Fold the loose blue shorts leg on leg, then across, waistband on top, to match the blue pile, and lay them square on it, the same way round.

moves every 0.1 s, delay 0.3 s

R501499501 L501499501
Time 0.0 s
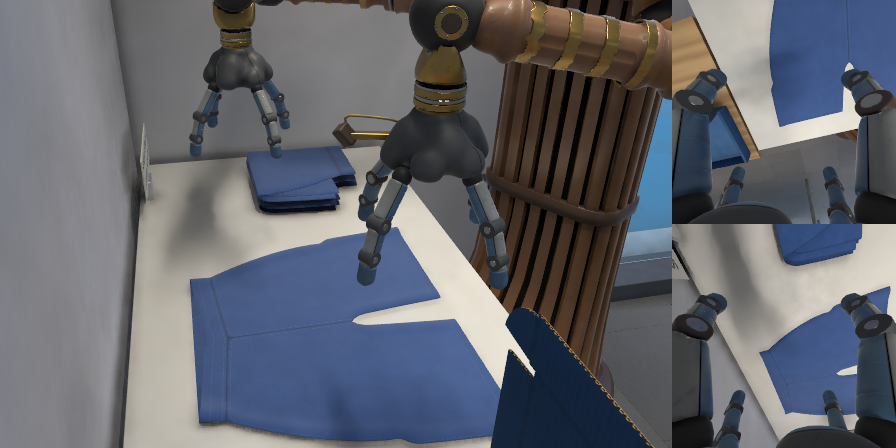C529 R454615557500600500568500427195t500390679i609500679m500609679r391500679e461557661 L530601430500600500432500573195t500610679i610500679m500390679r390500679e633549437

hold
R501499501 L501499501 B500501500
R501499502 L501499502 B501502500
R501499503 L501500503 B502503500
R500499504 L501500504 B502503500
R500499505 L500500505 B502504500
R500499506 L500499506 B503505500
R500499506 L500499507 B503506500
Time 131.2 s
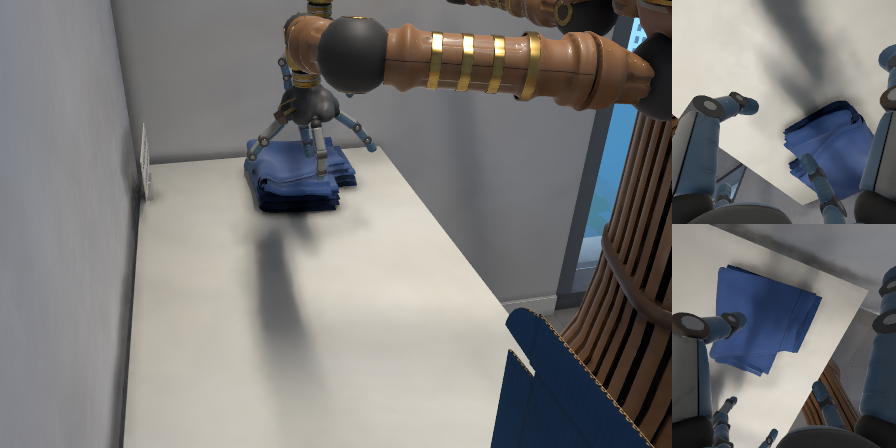C529 R492619651499600504598502478139t500420679i646500658m500580679r354500657e585561694 L489640579506600501404506472195t500641658i560500679m500361662r440492679e509553477

R524494499499497500500
R525495499499498499500
R526495499499498499500
R526495498499497499500e516500505
R526495498499497499500e517497505
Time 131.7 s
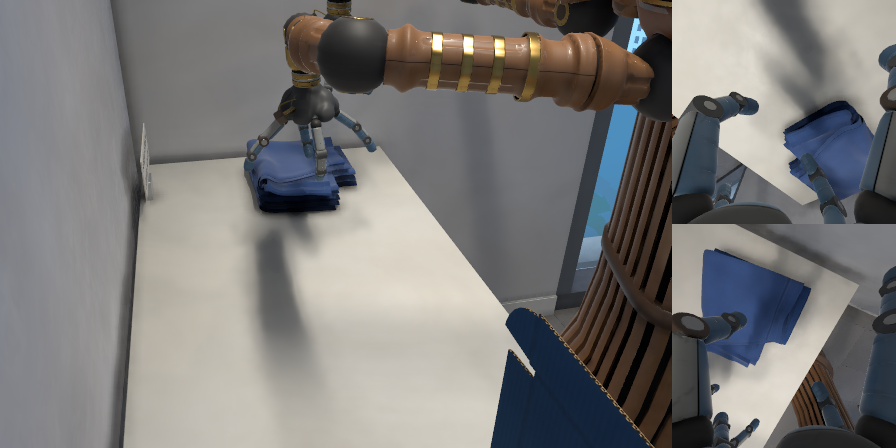C529 R504617650498600503599502483139t500420679i646500658m500580679r354500657e594561698 L488640579505600501404506472195t500641658i560500679m500361662r440492679e509553477

R526494498499497499500e519489506
R526495498499497500500e520480504
R525495499500497500500e520484504
R524495499499498499500 L500499503
R523495499499498499500 L499499508
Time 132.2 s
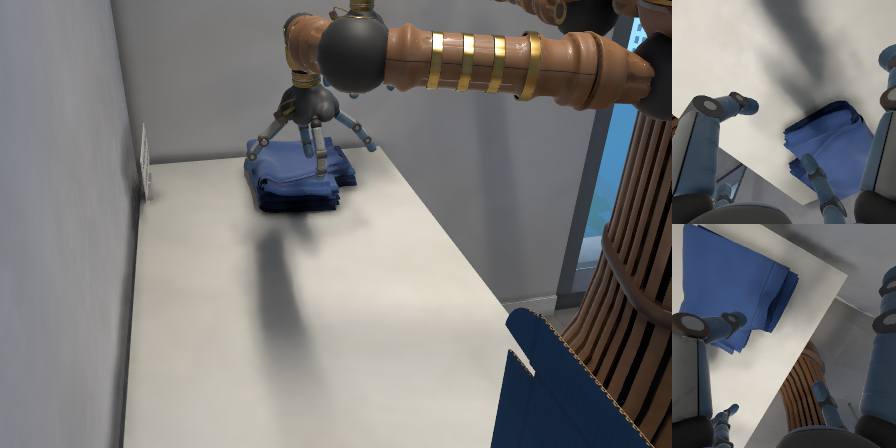C529 R518615650499600501599501489139t500420679i646500658m500580679r354500657e606559702 L488639579506600501404506472195t500641658i560500679m500361662r440492679e509553477

R522497499499497499500 L499501511
R520496499 L498500513500500501500
R518496499500498499500 L498500514
R516496498e512498502 L498500516501501501500
R513497499500499500500e510498501 L497501517
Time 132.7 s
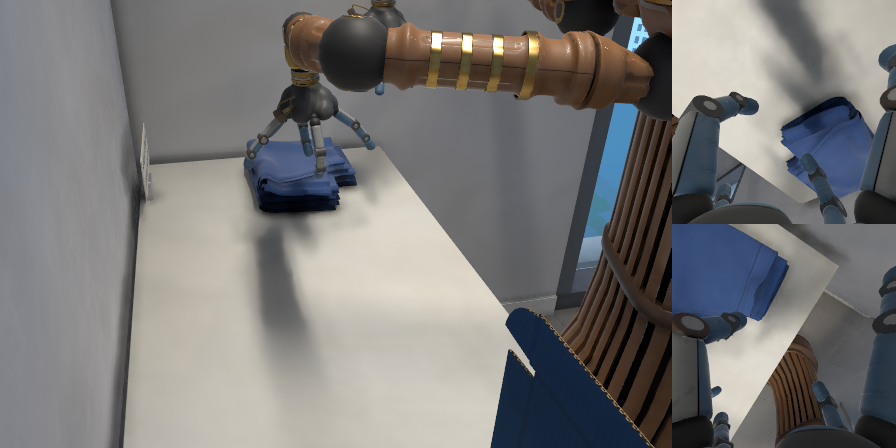C529 R530613650499600500600501493139t500420679i646500658m500580679r354500657e618556704 L488640583506600501404506472195t500641658i560500679m500361662r440492679e509554480

R511497498e508499501 L497501518
R507498499499499499500e502500500 L497502518501500502500
Re498504500 L498504519501501502500
R500499499500500500500 L497504519
L497505518
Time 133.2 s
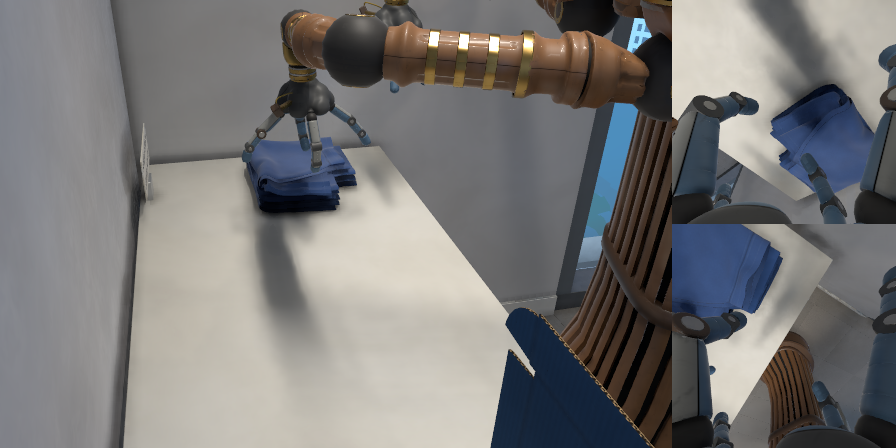C529 R537612650499600500600501496139t500420679i646500658m500580679r354500657e625555705 L486640592505600502404505473195t500641658i560500679m500361662r440492679e510555490

R501499498 L498506517501501502500
L498507517
L497507516
L498508515501500502500
L498509514501501502500
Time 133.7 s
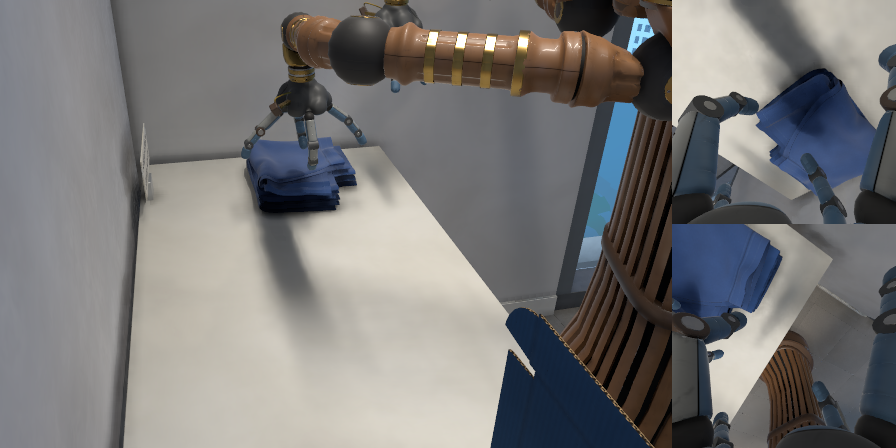C529 R537612650500600500600500496139t500420679i646500658m500580679r354500657e625555705 L484644604503600502403504475195t500641658i560500679m500361662r440492679e512558502

L498510513
L499511512501501501500
L499511510
L499510509501500502500
L499510507501500502500
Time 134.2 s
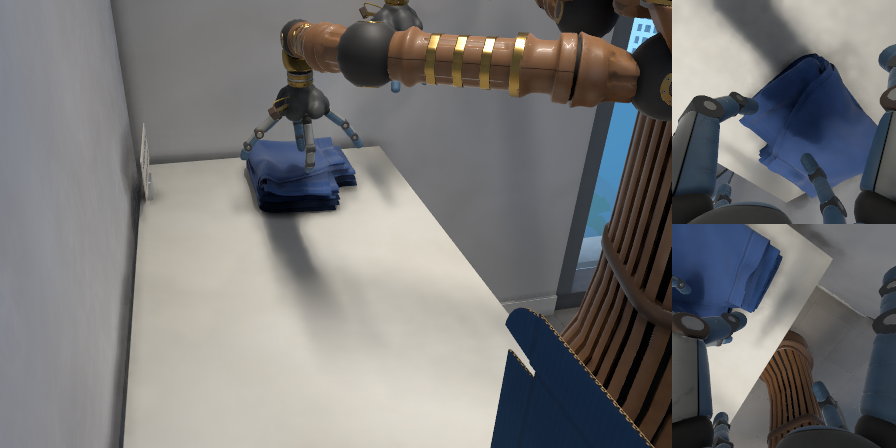C529 R537612650500600500600500496139t500420679i646500658m500580679r354500657e625555705 L482650612502600503403502476195t500641658i560500679m500361662r440492679e516562512

L500511506
L500510505501501501500
L500509504
L500508504
L500507503
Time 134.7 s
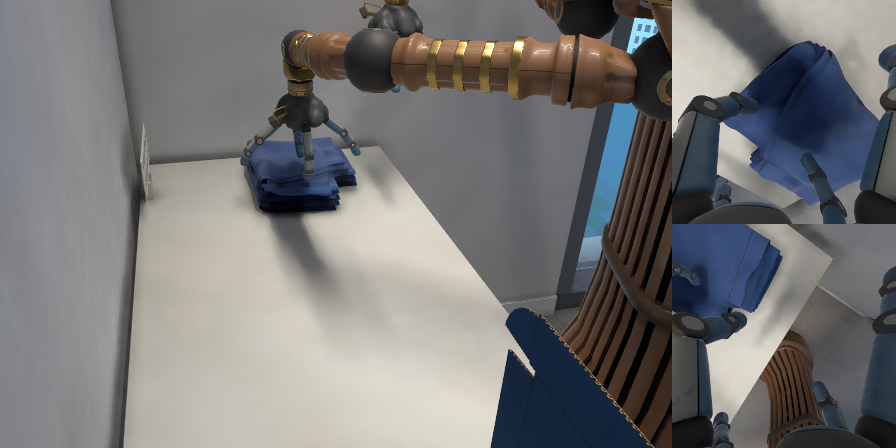C529 R537612650500600500600500496139t500420679i646500658m500580679r354500657e625555705 L481657617500600504403501477195t500641658i560500679m500361662r440492679e518566518

L501505501501500501500
L501502500
L501500499
hold
hold
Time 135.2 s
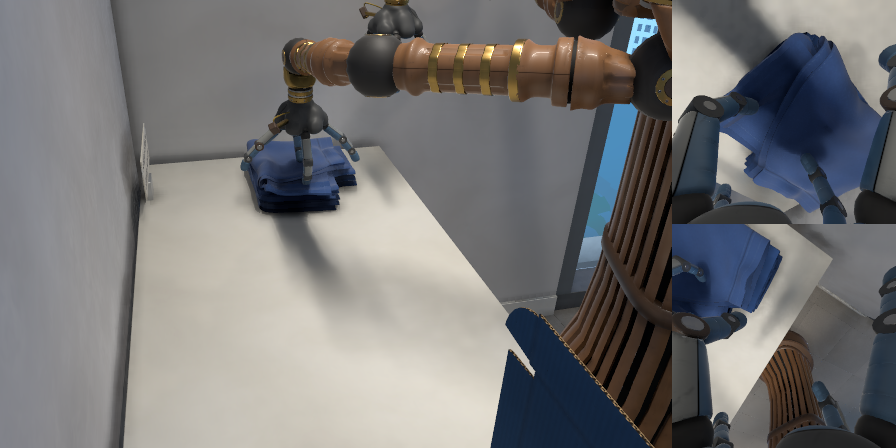C529 R537612650500600500600500496139t500420679i646500658m500580679r354500657e625555705 L480661620499600505403500477195t500641658i560500679m500361662r440492679e520569521

L501500499
L501501499
L501502499
L501503499
L501503498
hold
L501500499
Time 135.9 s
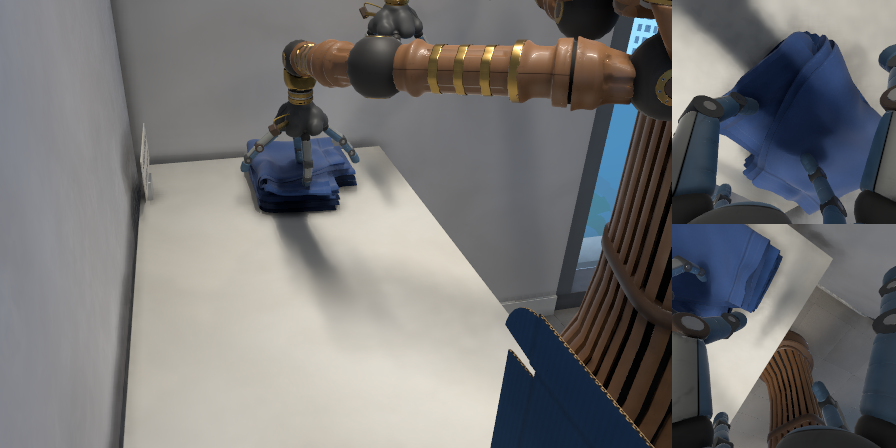C529 R537612650500600500600500496139t500420679i646500658m500580679r354500657e625555705 L480662620499600505403500477195t500641658i560500679m500361662r440492679e520570521

hold
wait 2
L501500499
L501501499
L502502499
L502503499
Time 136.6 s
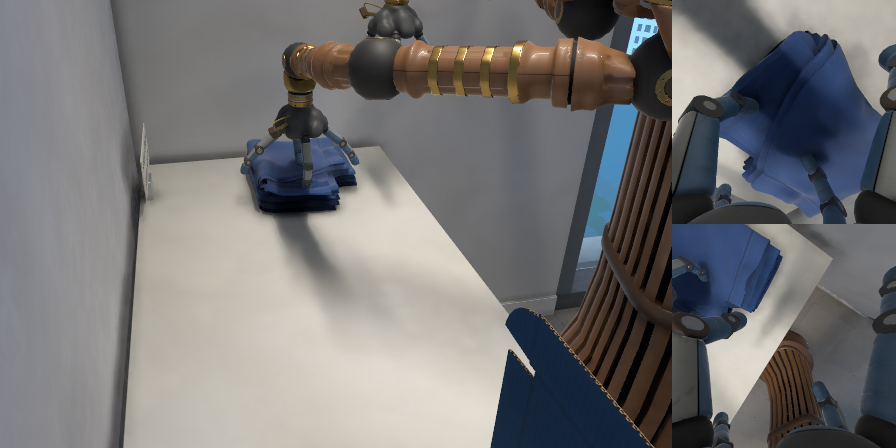C529 R537612650500600500600500496139t500420679i646500658m500580679r354500657e625555705 L480663620499600505403500477195t500641658i560500679m500361662r440492679e520571521

hold
hold
L501501499499500500500
hold
L503501499499500500500
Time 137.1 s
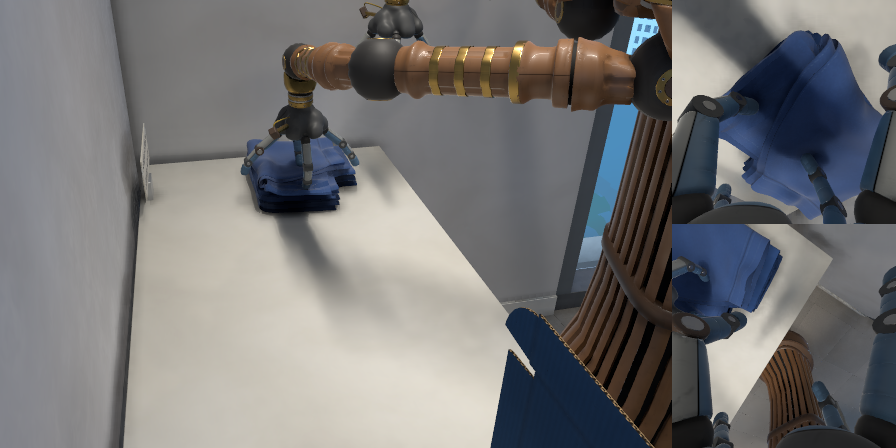C529 R537612650500600500600500496139t500420679i646500658m500580679r354500657e625555705 L480664620499600505403500477195t500641658i560500678m500361662r440492679e521571522

L504501499
L505501499
L505501499
L506501499
L506501500
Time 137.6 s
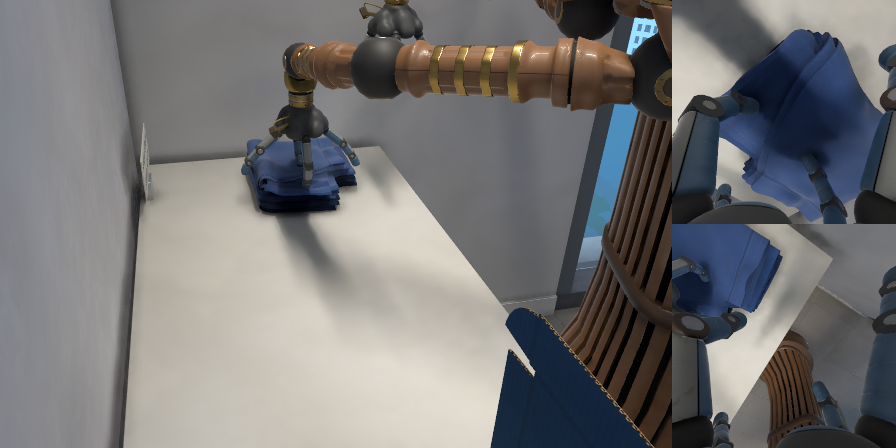C529 R537612650500600500600500496139t500420679i646500658m500580679r354500657e625555705 L481664620499600503403500477195t500641658i560501678m500361662r440493678e521571523

L506501500
L507501500
L507501500
L507501500
L507501499
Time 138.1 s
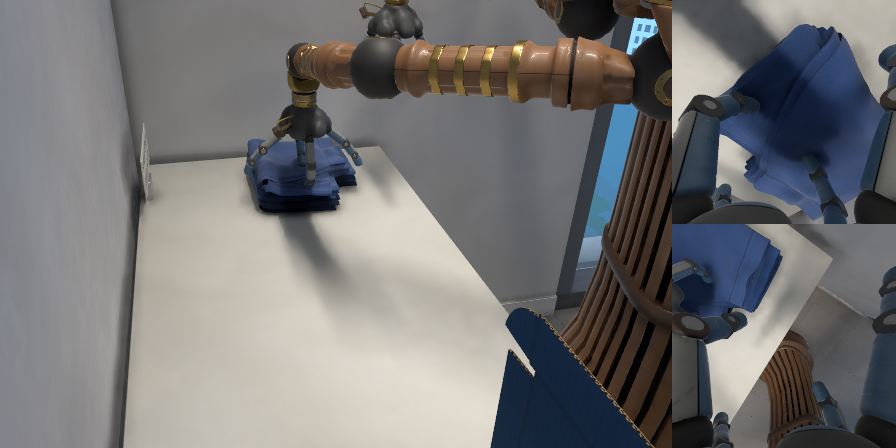C529 R537612650500600500600500496139t500420679i646500658m500580679r354500657e625555705 L482664620499600503403500477195t500641658i560502678m500361662r440494678e521571523

L506501499
L506501500
L506501500
hold
hold
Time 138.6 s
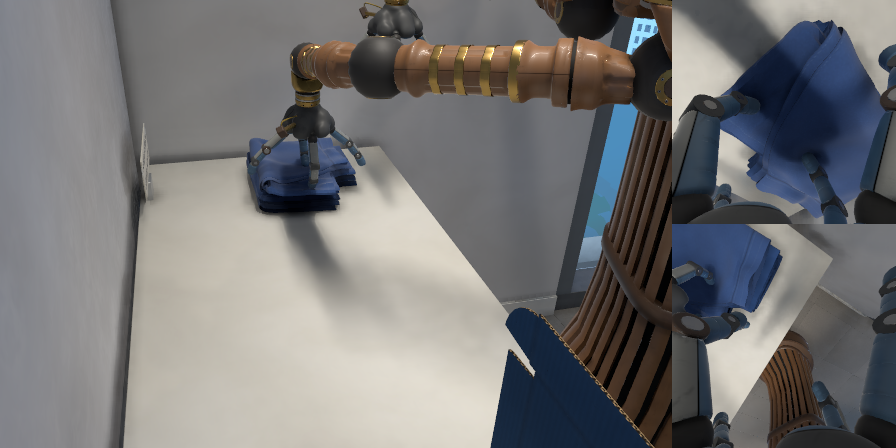C529 R537612650500600500600500496139t500420679i646500658m500580679r354500657e625555705 L484664621499600503403500477195t500641658i559502678m500361662r440494678e521570522

hold
Rt500505500m500494500 L503496499t500463520i570498491m500535517r430504491
Rt500511500m500489500 L503491498500501500500t500457520i587498479m500540517r414506479
Rt500511500m500488500 L503487497m500535513
Rt500510500m500488500 L502483496500501500500t500483504m500521504
Rt500511500m500488500 L503481495t500488501m500515501
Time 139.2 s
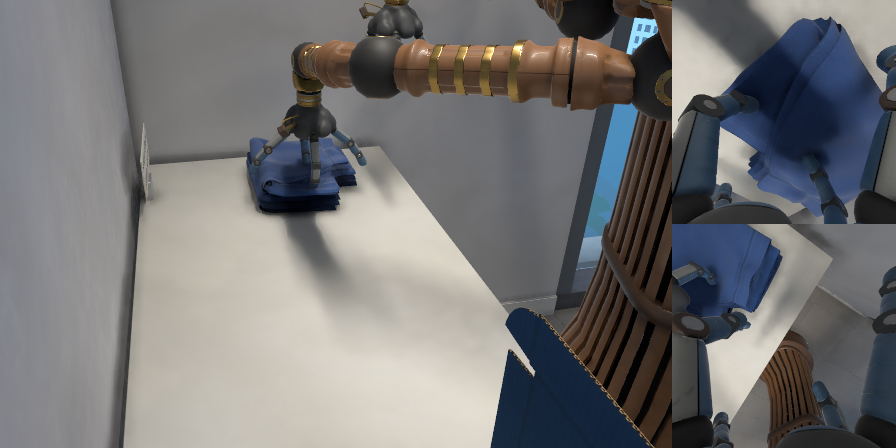C529 R537612650500600500600500496137t500421679i646500658m500579679r354500657e625555705 L485663621499600503403500477195t500633665i573501682m500368666r427495682e521570522

Rt500511500m500488500 L503480494499501499500m500512500
Rt500512500m500488500 L505478492m500512500
Rt500512500m500488500 L506478489500502500500t500497500m500505500
Rt500512500m500488500 L507478485500502500500t500494500m500505500
Rt500512500m500488500 L508478482t500492500m500503500
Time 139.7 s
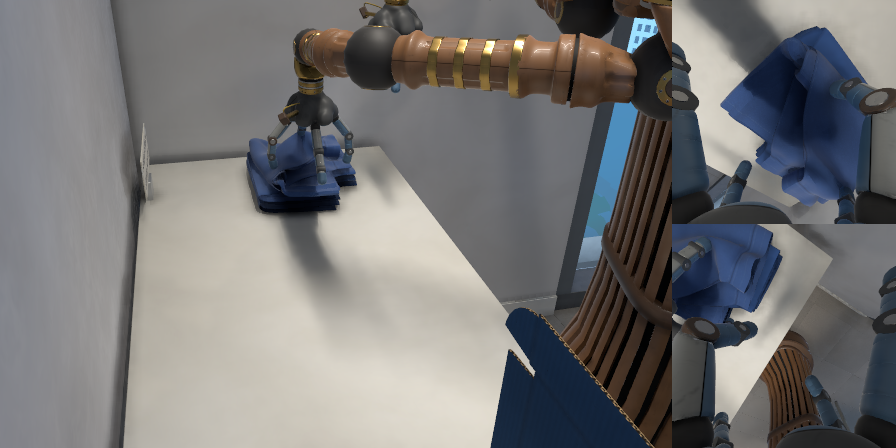C529 R537612650500600500600500496100t500440679i646500658m500560679r354500657e625555705 L486655619499600503402500479160t500591679i646500658m500411679r356500658e519565519

Rt500503499m500495499 L509479480499502499500t500499500m500506500
Rt500512496i495500504m500481494r504500504 L510478477t500490500i497500502m500521499r504500504
Rt500503500i500500499m500496500r500499500 L513479474499502499500t500498500i500500499m500501500r499500500
Rt500507498i498500501m500489497r502500502 L514480471t500497500i501500499m500495500
Rt500496502i503500497m500505503r498500498 L515482468500502499500
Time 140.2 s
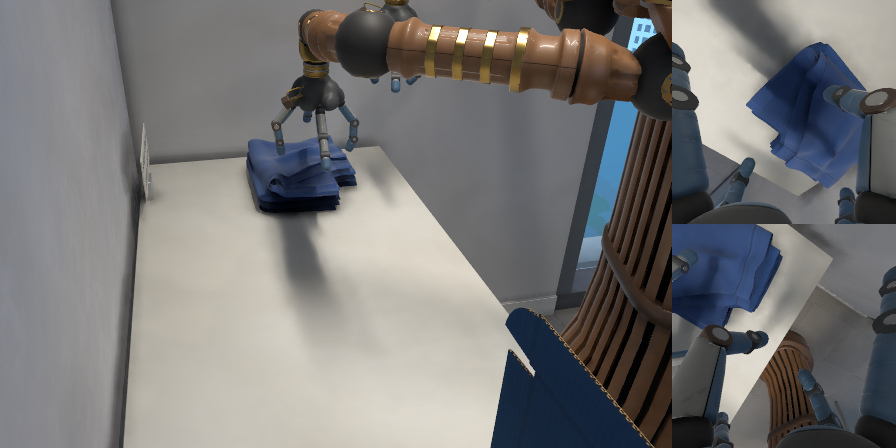C529 R537612650500600500600500496066t500457679i646500658m500543679r354500657e625555705 L490643611499600502402499482144t500584679i646500658m500420679r355500658e514557508

Rt500498502i502500499m500505502 L516482465499502499500
L517484463499502499500
Ri501500500 L518485461499502499500
L519487459499502499500
R500499499 L519488458499502499500e499495463
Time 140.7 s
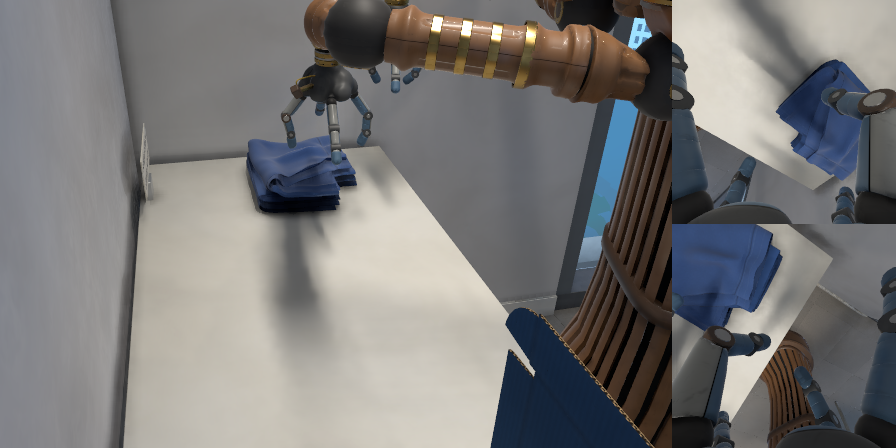C529 R537612650500600500600500496057t500460678i645500658m500537678r355500658e625555705 L497632595499600502401499486139t500580679i646500657m500421679r355500659e511548490

R497501499 L519490458
R492504500 L520491457499502499500
R488506501 L520493457
R486506501500499500500 L519494458499501499500
R485508500 L518495460499502499500
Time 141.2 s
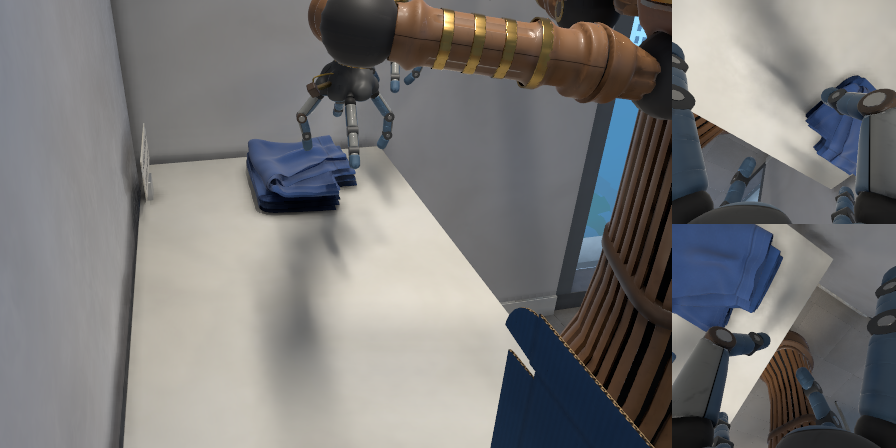C529 R537612650500600500600500496059t500460679i645500658m500540679r354500657e624555705 L507626573499600502401499489139t500580679i646500657m500421679r356500659e510542468

R483510500 L518496461
R482511500501499501500e481505497 L517497463499501498500
R481512501e482502496 L516498466499501498500
R481513501500499500500e482505497 L514498469499501499500
R481514501500499501500 L513498472499501500500
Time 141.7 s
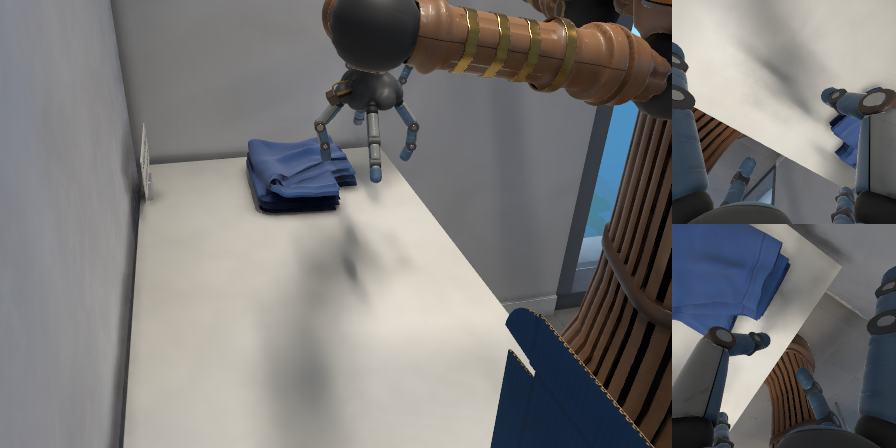C529 R528617651501600499600499497060t500460679i645500658m500540679r354500657e617559704 L518623550499600501400499492139t500580679i646500657m500421679r356500659e514537446

R482515501501499501500 L511499477499501499500
R482516501501499501500 L509499481499501499500
R482517500500499501500 L506500489
R484518500500499500500 L502500496
R485519500
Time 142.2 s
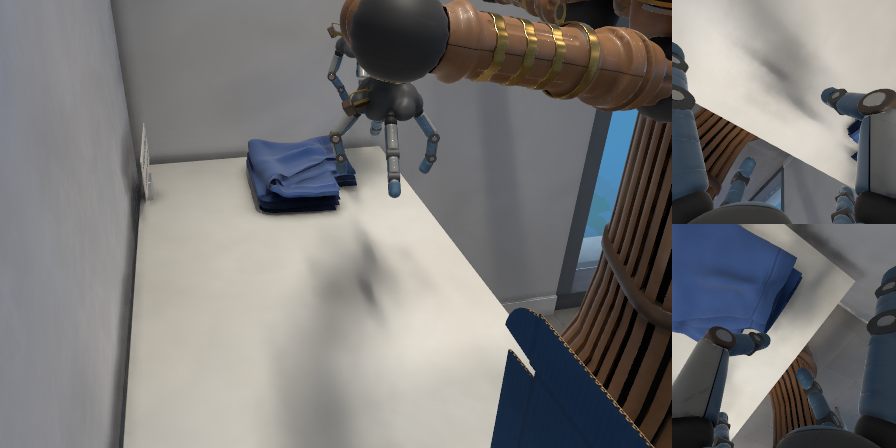C529 R517625652501600500600499499060t500460679i645500658m500540679r354500657e608562702 L525622534500600501400500494139t500580679i646500657m500421679r356500659e519536431

R486519500500499501500
R488519500501498501500e489508496
R489518500
R490517499500499501500
R492518498
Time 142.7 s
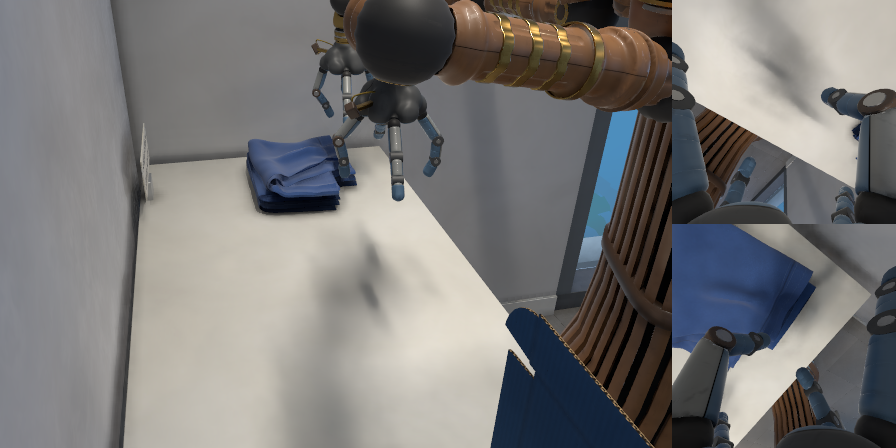C529 R507636652501600499600499501060t500460679i645500658m500540679r354500657e600568700 L526622532500600500400500495139t500580679i646500657m500421679r356500659e520536429

R493517500
R494516500501499501500
R496514499
R497512499
R498510499
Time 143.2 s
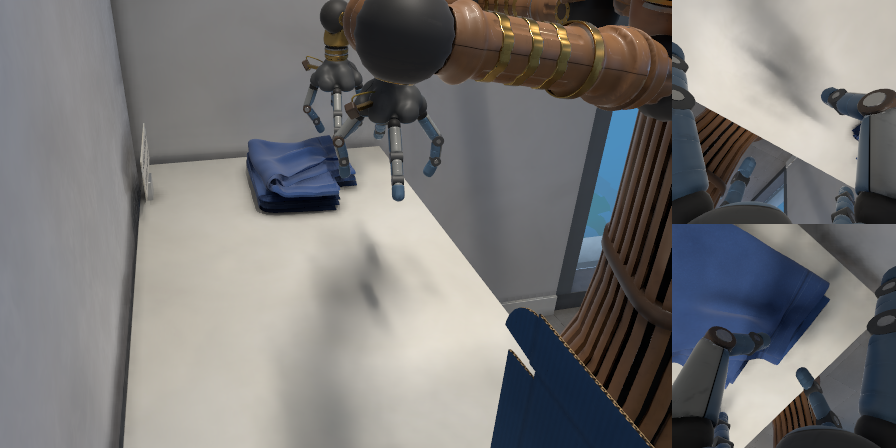C529 R502647653501600499600499503060t500460679i645500658m500540679r354500657e596574698 L526622532500600500400500495139t500580679i646500657m500421679r356500659e520535429

R498508499500499500500
R499504499
hold
hold
hold
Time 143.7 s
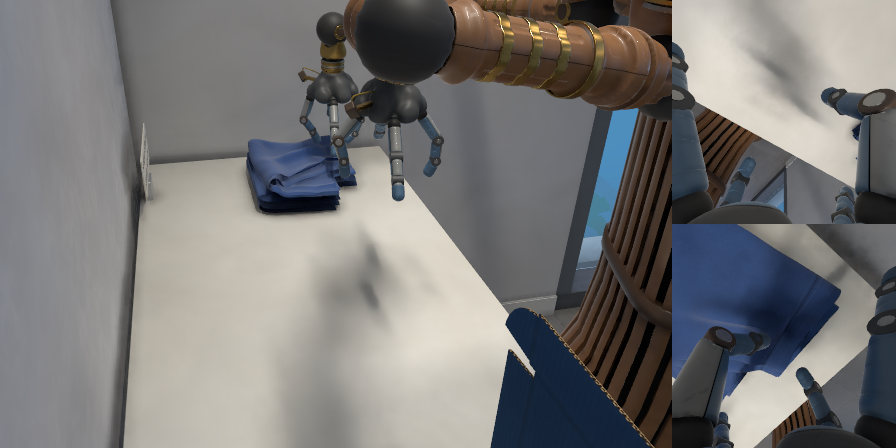C529 R499654653501600500600499505060t500460679i645500658m500540679r354500657e594578697 L526622532500600500400500495139t500580679i646500657m500421679r356500659e520535429

hold
R501501500500500501500
R502503501e501501500
R503506502500500502500e502503500
R502507503e504504501
R502508502500500502500
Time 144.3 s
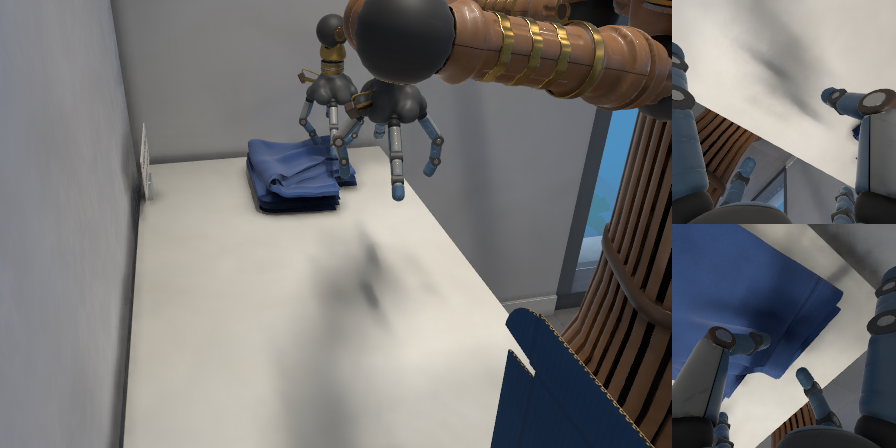C529 R499655653500600500600500505060t500460679i645500658m500540679r354500657e594578697 L526622532500600500400500495139t500580679i646500657m500421679r356500659e520535429

R502508503500500502500
R502509502500500502500
R502509501500500503500
R502508500
R502507500500500502500
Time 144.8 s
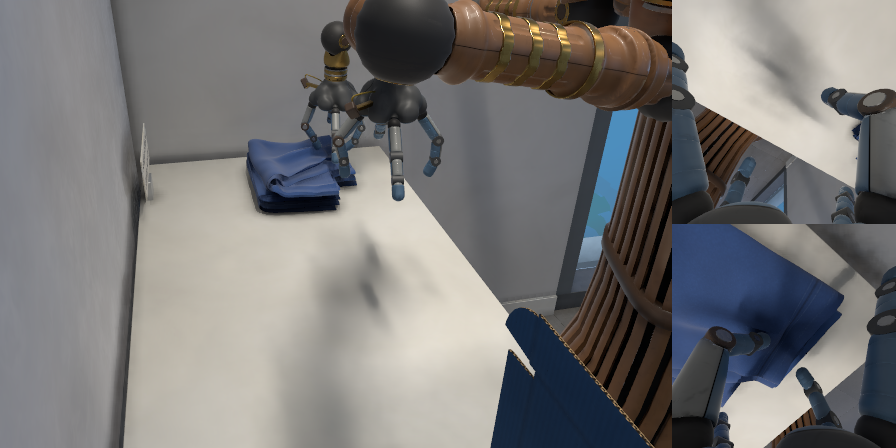C529 R500660655497600500600503505060t500460679i645500658m500540679r354500657e598580697 L526622532500600500400500495139t500580679i646500657m500421679r356500659e520535429

R501505500
R501504500500500501500
hold
hold
hold
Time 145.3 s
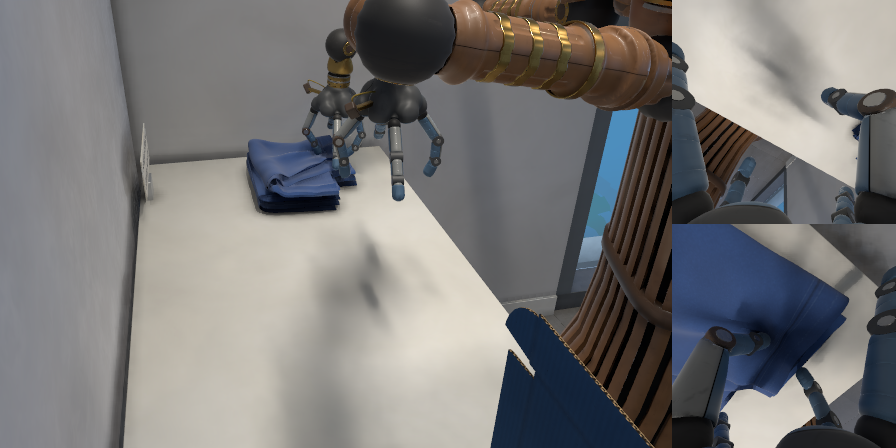C529 R500664656493600499600507505059t500460679i645500658m500540679r354500657e601584698 L526622532500600500400500495139t500580679i646500657m500421679r356500659e520535429

R500502500500501502500t500502500m500498500
R500503500500501505500t500505500m500495500
R499502499
R498501499500500501500t500505500m500496500
R498500499t500505500m500496501
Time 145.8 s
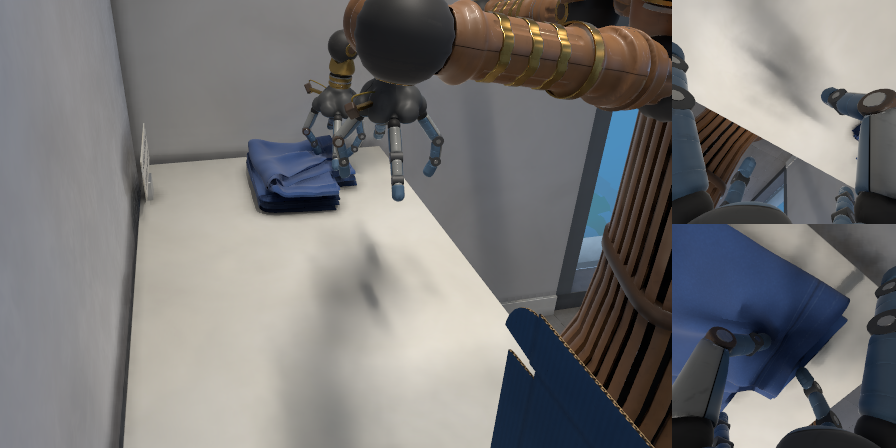C529 R500664656489599499599511505056t500462679i645500658m500538678r354500657e602585698 L526622532500600500400500495139t500580679i646500657m500421679r356500659e520535429

R498500498t500505500m500496501
R498500499t500505500m500496500
R498500499t500505500m500495500
R498501499t500505500m500495500
R498501499t500505500m500495500
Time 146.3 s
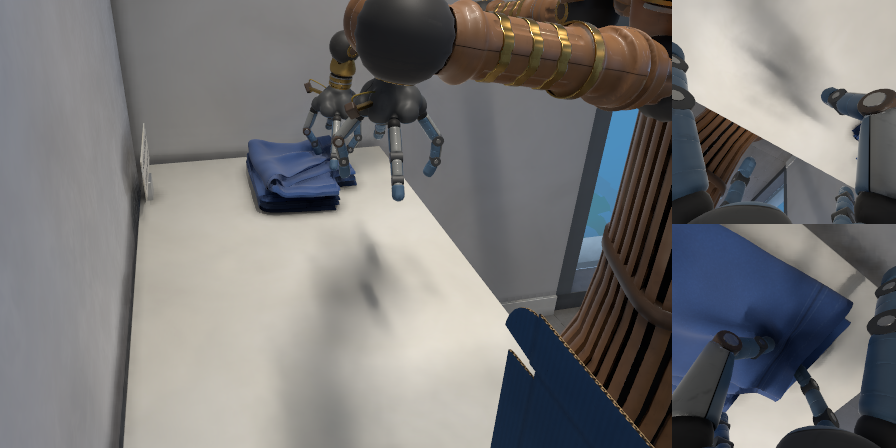C529 R498664656487599499599513505043t500469679i645500658m500532679r354500657e603586698 L526622532500600500400500495139t500580679i646500657m500421679r356500659e520535429

R499500498t500505500m500495500
R499500498t500505500m500494500
R498501499t500506500m500494500
R498501499t500501499m500493499
R498501498m500492499
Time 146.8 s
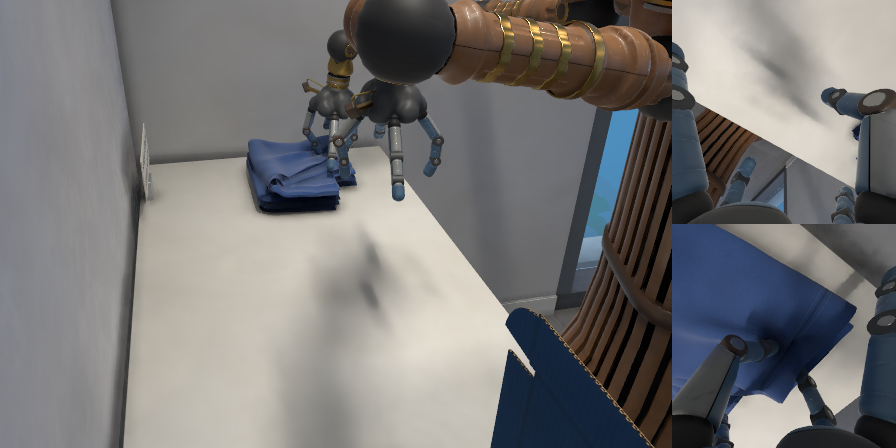C529 R497664656487599499599513505030t500476679i645500658m500526679r354500657e602586697 L526622532500600500400500495139t500580679i646500657m500421679r356500659e520535429

R498501499t500498500m500492499
R498500499m499493499
Rm499493499
R499500498m499492499
Rm500492499
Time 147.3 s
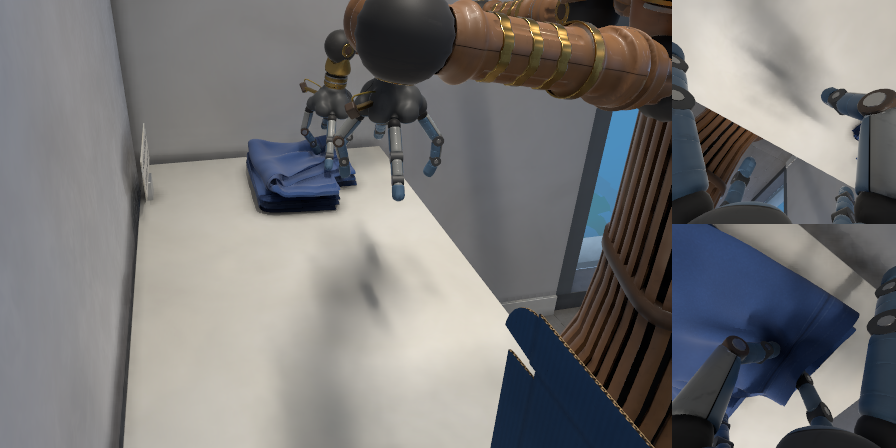C529 R495664656487599499599513505020t500479678i645500658m501518680r354500657e600585697 L526622532500600500400500495139t500580679i646500657m500421679r356500659e520535429

R500500499m500492499
Rm500490500
Rm500490500
R500500499t500501500m500490498
Rt500512494i499500501m499478485r504500503
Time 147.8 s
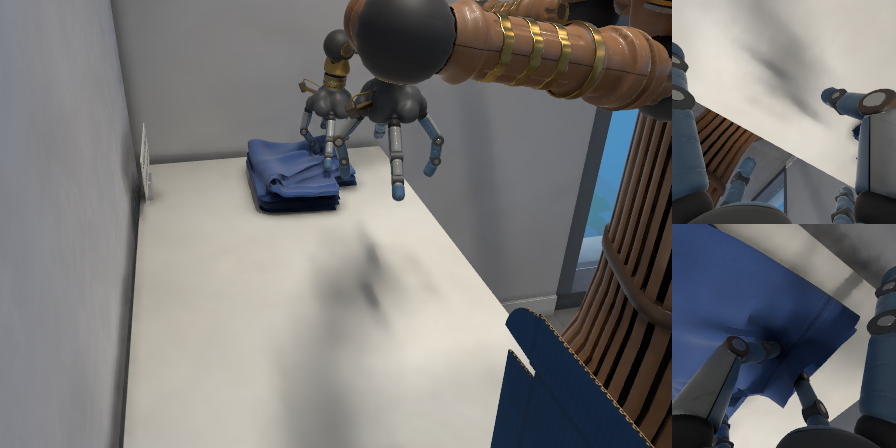C529 R495664656487599499599513505014t500478678i645500658m500512681r354500657e600585697 L526622532500600500400500495139t500580679i646500657m500421679r356500659e520535429

Rt500522487i495500504m499464472r508500506
Rt500528482i491500507m500459463r508500506
Rt500526483i492500507m500459465r508500506
Ri492500506r508500506
Ri492500506r508500505
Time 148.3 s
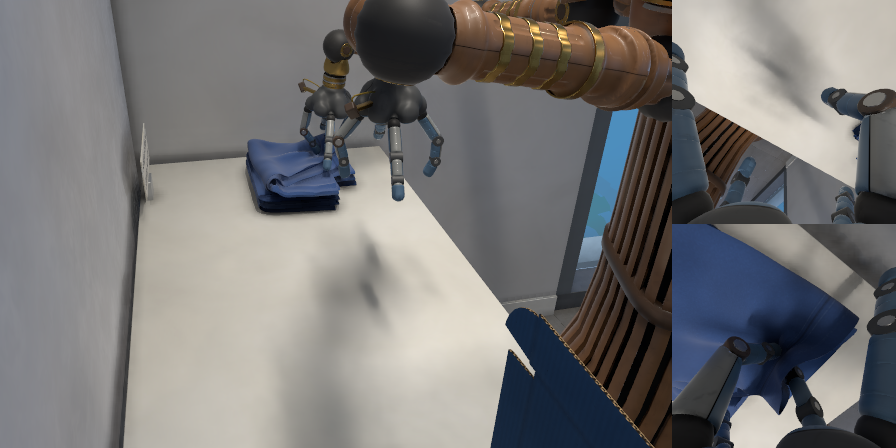C529 R494664656487599499599513505001t500482677i642500661m500502679r360500661e599585697 L526622532500600500400500495139t500580679i646500657m500421679r356500659e520535429

Ri492500505r508500505
Ri493500505r508500505
Ri494500504r507500504
Rr507500504
Ri501500499r507500504
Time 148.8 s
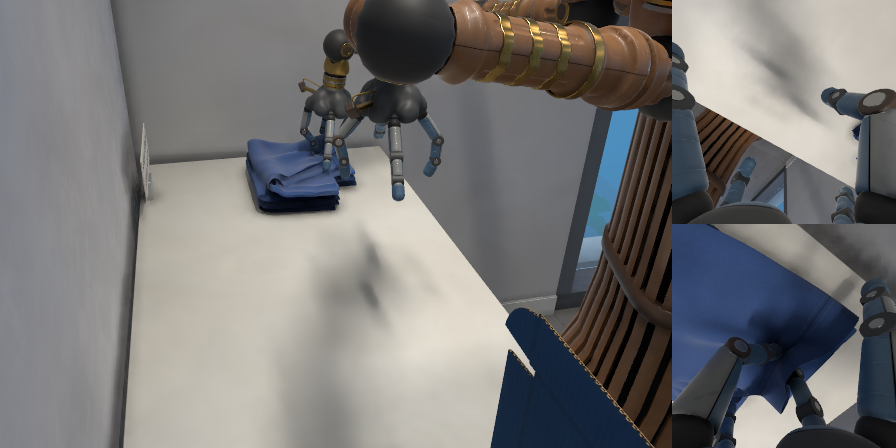C529 R494664656487599499599513505001t500482677i629500671m501502679r371500669e600585697 L526622532500600500400500495139t500580679i646500657m500421679r356500659e520535429

R501498499i501500499r506500503
R501496498500500499500i500500499r506500503
R500494498i497500501
R499493498500500499500i495500502
R498491498i494500503
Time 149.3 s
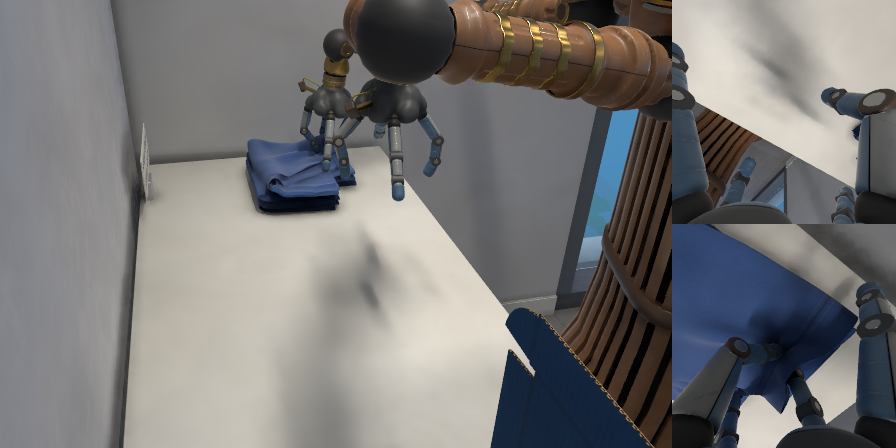C529 R494663656487599499599513505000t500482677i626500672m501502679r381500675e600585697 L526622532500600500400500495139t500580679i646500657m500421679r356500659e520535429

R497489498501500499500i493500503
R497488497501500498500i494500503
R496487497
R495486497500500499500e489490498
R494486497500500499500
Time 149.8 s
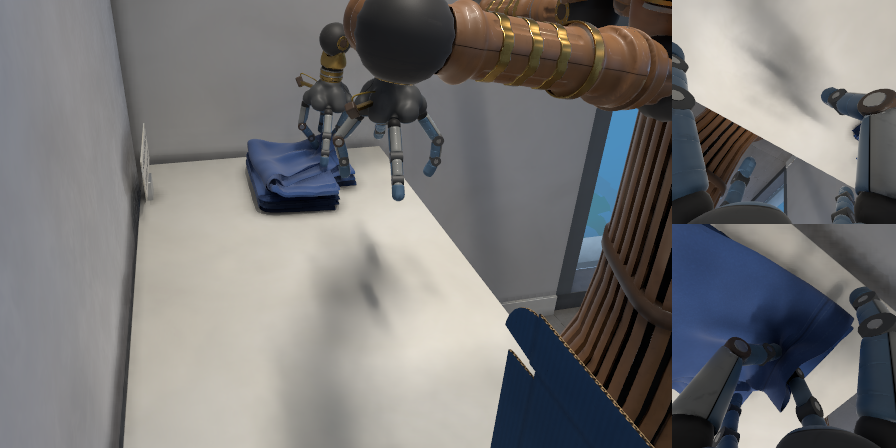C529 R493659655489599500599511505000t500482677i618500676m501502679r384500677e597583697 L526622532500600500400500495139t500580679i646500657m500421679r356500659e520535429

R492485497500500498500
R491484496
R490483495500500499500
R490482496500500499500
R489482495500500498500
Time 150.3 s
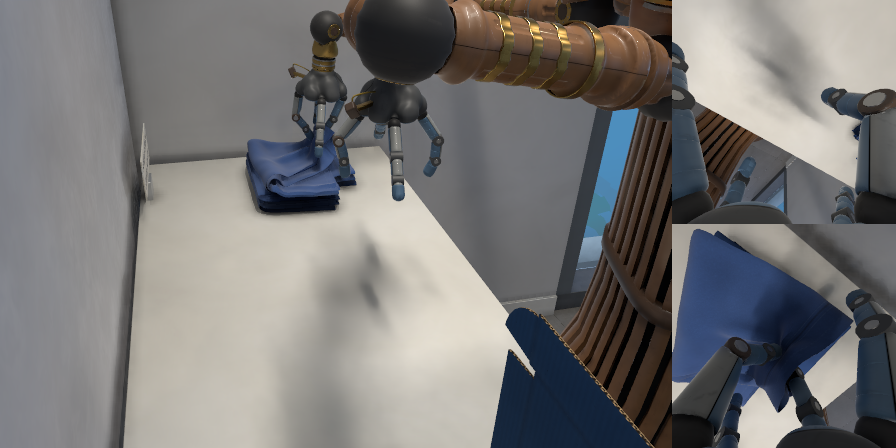C529 R489652654492600499600508505000t500482677i615500677m501502679r384500677e592578696 L526622532500600500400500495139t500580679i646500657m500421679r356500659e520535429

R487482495
R486481495501500499500
R486481495501500498500e480487491
R485481494e479487490
R485482494500500499500e479490489
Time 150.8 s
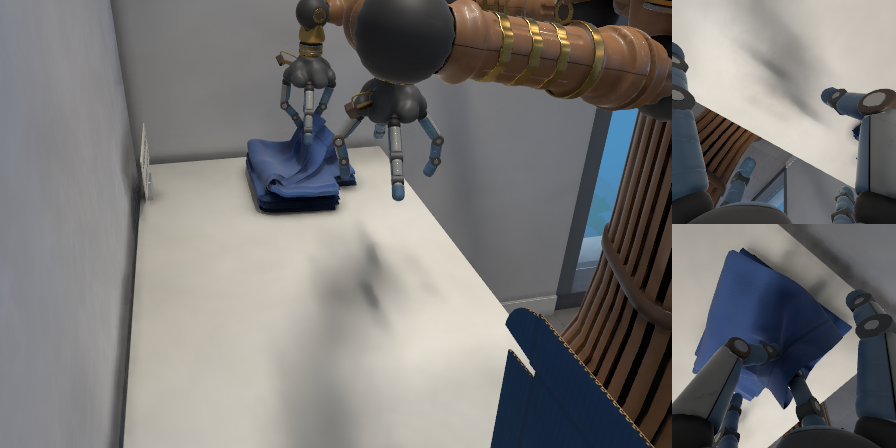C529 R482643652495600499600505505000t500482677i615500677m501502679r384500677e584573693 L526622532500600500400500495139t500580679i646500657m500421679r356500659e520535429

R485483494e480490489
R485482495500500499500
R485483495501500499500
R486484494
R487486495500500499500
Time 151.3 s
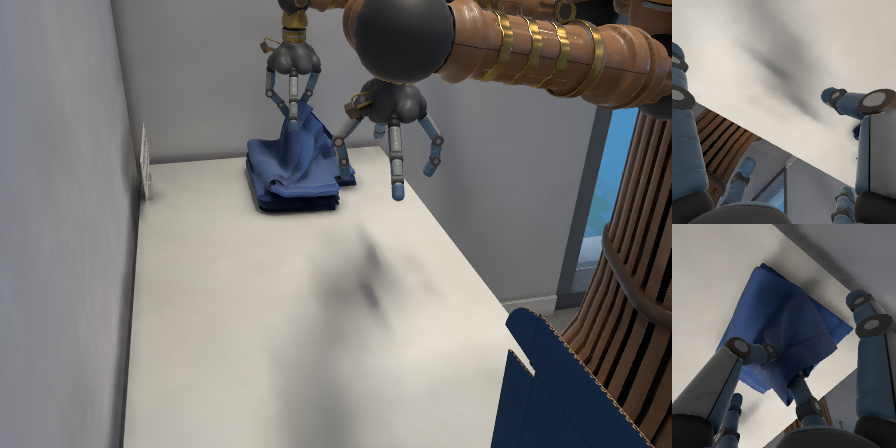C529 R473633649497600499600503505000t500483677i615500677m501502679r384500677e574566688 L526622532500600500400500495139t500580679i646500657m500421679r356500659e520535429

R488487495
R490489496
R493490497501500500500
R496494497
R499497497
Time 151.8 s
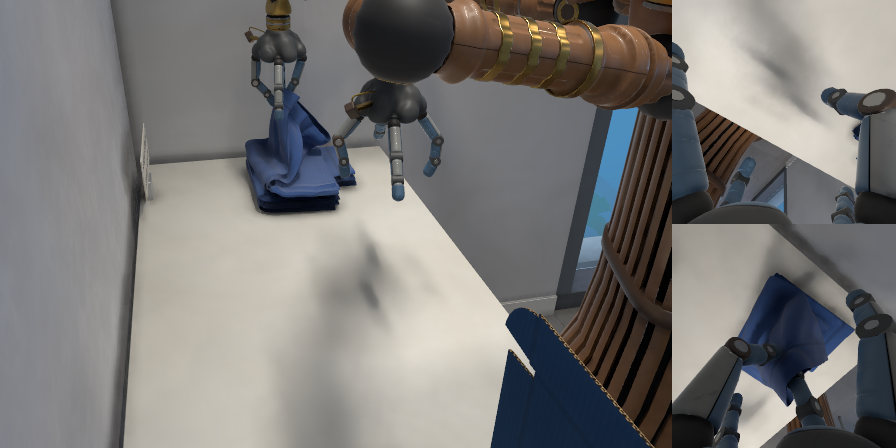C529 R466626647500600499600500505000t500483677i615500677m501502679r384500677e565562683 L526622532500600500400500495139t500580679i646500657m500421679r356500659e520535429

hold
hold
hold
hold
hold
hold
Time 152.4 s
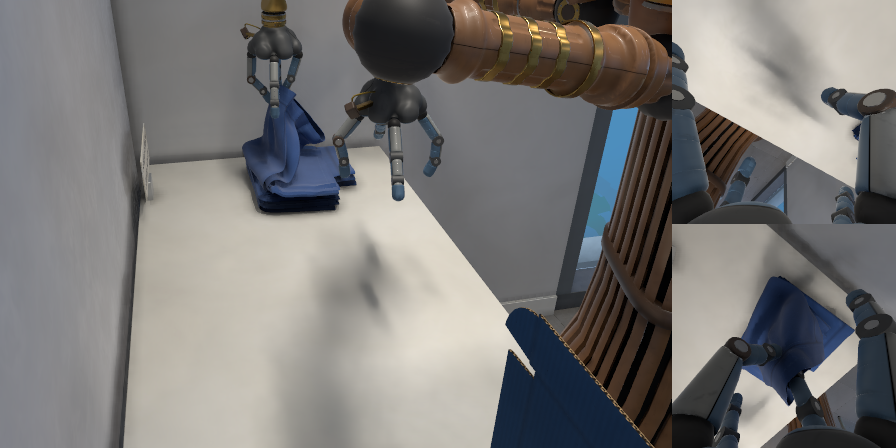C529 R464624646500600500600500505000t500483677i615500677m501503679r384500677e563560681 L526622532500600500400500495139t500580679i646500657m500421679r356500659e520535429

R499496498
R496495498
R494493497
R492493496
R491492495500500500500
R490491496
R489490496500501500500e486493487 Le500502500
R488491495e485493486
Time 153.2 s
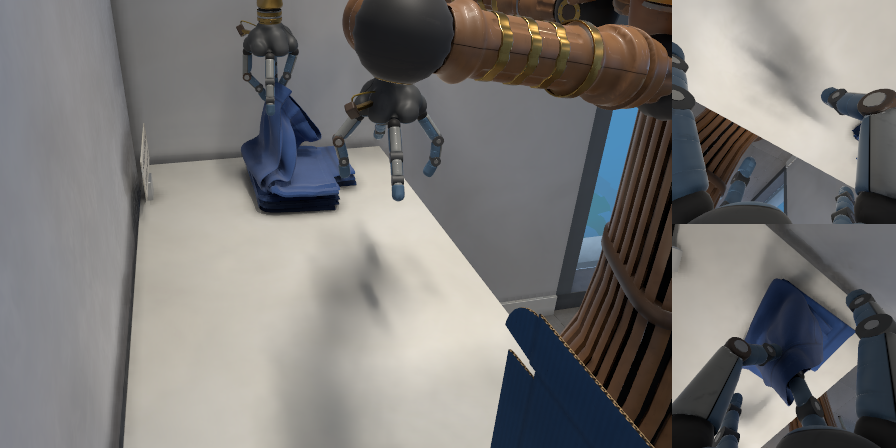C529 R461622646500600500600500505000t500483677i615500677m501503679r384500677e560559679 L526622532500600500400500495139t500580679i646500657m500421679r356500659e520535429

R488491495e485495486
R487490494 Le499502499
R487492495501501501500
R487493495
R487490495
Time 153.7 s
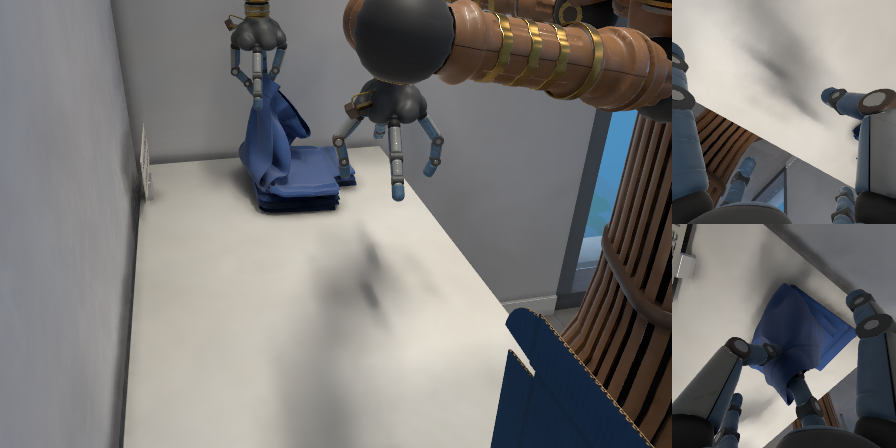C529 R454618644500600499600500504000t500483677i615500677m501503679r384500677e554556673 L526622532500600500400500495139t500580679i646500657m500421679r356500659e520535429

R489493495e485494484
R489494496500501500500
R490494495
R491495495
R492495496
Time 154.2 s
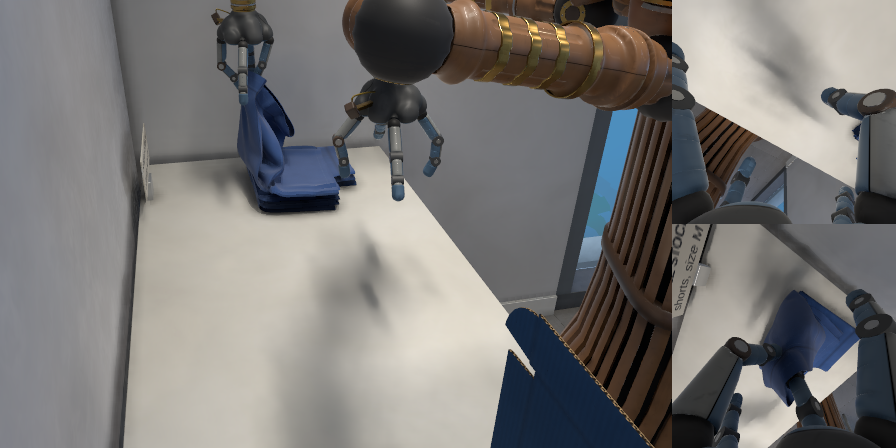C529 R446615642500600500600500503000t500483677i615500677m501503679r384500677e548554666 L526622532500600500400500495139t500580679i646500657m500421679r356500659e520535429

R494496497
R496496497
R498497499
hold
hold
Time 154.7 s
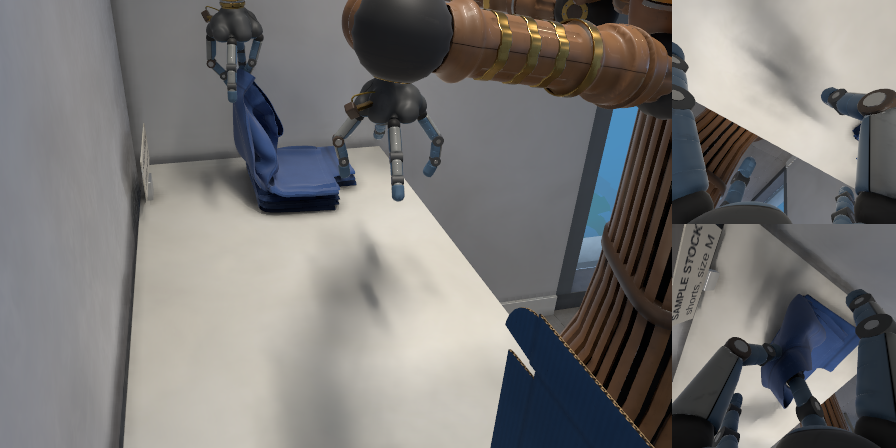C529 R441613640500600500600500502000t500483677i615500677m501503679r384500677e543552661 L526622532500600500400500495139t500580679i646500657m500421679r356500659e520535429

hold
hold
hold
R502498499
hold
